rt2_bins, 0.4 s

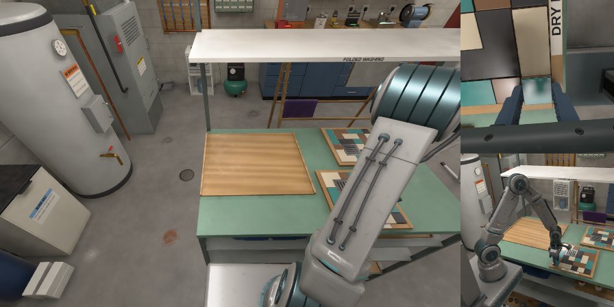R 342 -272 33, 0 0 -100, -100 -4 0, 38. Base. Camera 4 151 717, 69 1 -72, 2 -100 0

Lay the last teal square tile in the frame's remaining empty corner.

0 128 128 127 128 128 128 255 128 128 128
